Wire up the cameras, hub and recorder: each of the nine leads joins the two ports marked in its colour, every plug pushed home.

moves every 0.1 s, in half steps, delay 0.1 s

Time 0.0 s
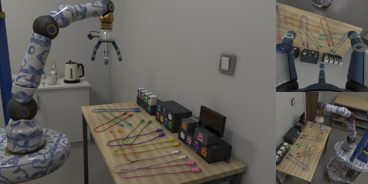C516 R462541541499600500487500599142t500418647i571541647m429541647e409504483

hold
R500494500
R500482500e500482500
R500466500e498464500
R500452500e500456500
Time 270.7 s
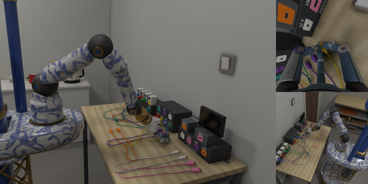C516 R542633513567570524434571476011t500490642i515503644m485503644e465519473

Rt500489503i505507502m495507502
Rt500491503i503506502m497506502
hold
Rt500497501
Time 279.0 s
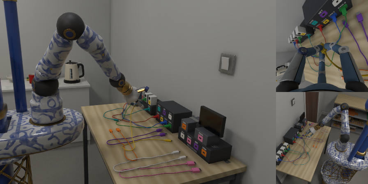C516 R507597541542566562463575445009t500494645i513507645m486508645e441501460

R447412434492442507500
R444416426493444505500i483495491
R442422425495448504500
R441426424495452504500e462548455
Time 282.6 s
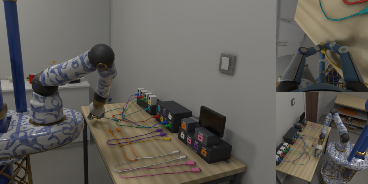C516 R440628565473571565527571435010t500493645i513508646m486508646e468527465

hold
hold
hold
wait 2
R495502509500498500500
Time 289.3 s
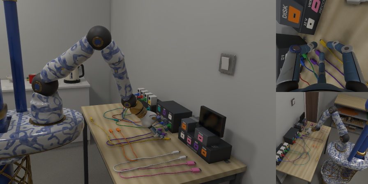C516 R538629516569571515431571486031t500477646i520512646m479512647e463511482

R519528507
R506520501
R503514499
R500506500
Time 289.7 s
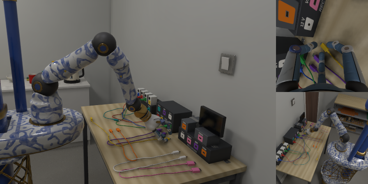C516 R542634517569571514431571486030t500477646i520511646m480511646e467517484

hold
Rm499502500
R500502500i500502501m499503501
hold
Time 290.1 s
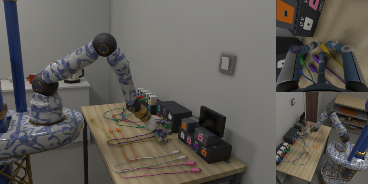C516 R542634517569571514431571486030t500477646i520510646m480510646e468518484

R498504499500502500500i501503501
R498508499t500503500i498501501m502501501
Rt500508500i493498500m507498500
R500508500t500512500i489496500m510497500
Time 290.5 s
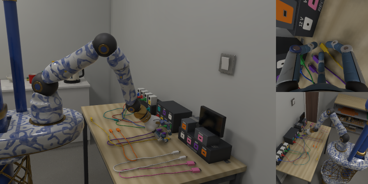C516 R542635517570570514431571487027t500478647i520508646m480508646e468518484

Rt500502499i496501499m504501499
R500506500t500506497i491498496m509498497
R500506500t500508495i487495493m513495493
Rt500512495i484494492m516494492
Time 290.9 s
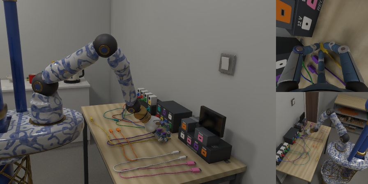C516 R542635517570571514431571487012t500486645i513505645m487504645e468519484

hold
Rt500504498
R500496500t500502499
R500490500
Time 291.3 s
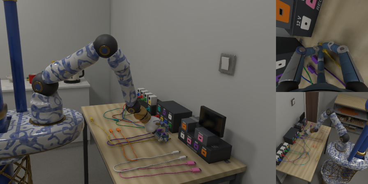C516 R542636517569571514431571487005t500494642i512502644m488502644e469519484

R500476500t500501499
R500464500
R500464500
R500470500
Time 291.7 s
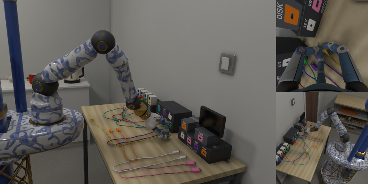C516 R542630517569571514431571487005t500494642i512502644m488502644e466515484

R500482500
hold
hold
hold
R486500506500488500500
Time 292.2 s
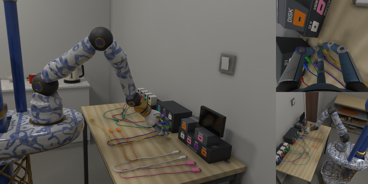C516 R542627517569571514431571487005t500494642i512502644m488502644e464512485

R471502512500474500500
R455504517500458500500
R442506524499446502500m515498493
R437504526499442502500
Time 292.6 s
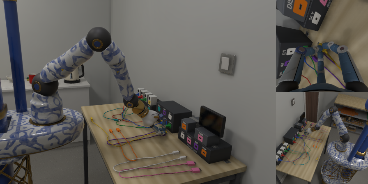C516 R536628520566571526434571474005t500494642i512502644m488502644e462513477

R437504526502440501500
R436506527502440501500
R439506527501440503500
R440506529501440503500t500501500
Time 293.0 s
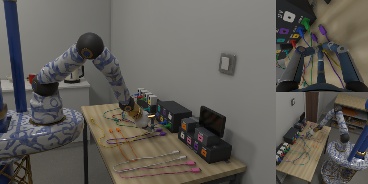C516 R522628527549571551451571449005t500494642i512502644m488502644e458519457

R439506527502440501500i484497492
R439504527502440501500e481600420
R440504529502440501500e488602437
R442504528501440503500e501588464
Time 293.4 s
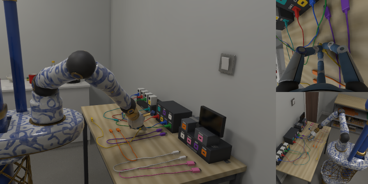C516 R508629533523571567478571433005t500494642i512502644m488502644e454535440

R442506528501442503500
R457514522502456501500
R471520516502470501500
R485520508
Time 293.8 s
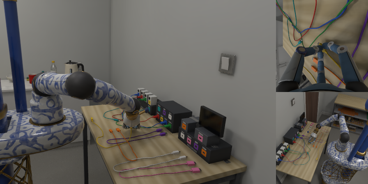C516 R496630538496571570505571429005t500494642i512502644m488502644e455550435

R495514502i489497495m511497495
Ri496499499m504499499
Rt500499500i501500500m499500500
Rt500498500i501501500m499501500
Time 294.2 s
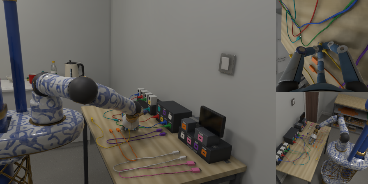C516 R494633539492571570509571430005t500494642i513502645m487502645e456553436

Rt500497500i501501499m499501499
Rt500497500i501502499m498502499
Rt500492501i505504500m495504500
Rt500488503i507507501m493507501
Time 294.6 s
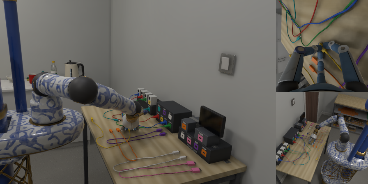C516 R494633539492571570509571430010t500491642i514503644m485503644e456553436

Rt500488504i506507502m495507502
Rt500491503m497506502
Ri502505502m498505502
R500500500i502506502m498505502
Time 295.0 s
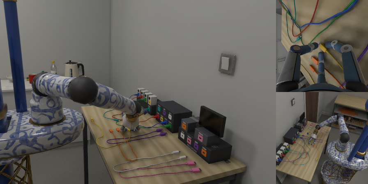C516 R494633539492571570509571430026t500479646i519508645m480508645e456553436

R500500500i503506502m498506502
R500500500t500499500i503507502m498506502
R500498500m497507502
R501494498i504507502
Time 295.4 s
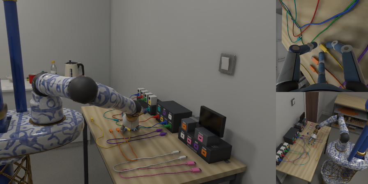C516 R494633540492570570509571430029t500476646i519510646m480510646e456552436

R501490498m497506502
R500484500
R499480502i501500500m499500500
R500486500500498500500i499497499m501497499
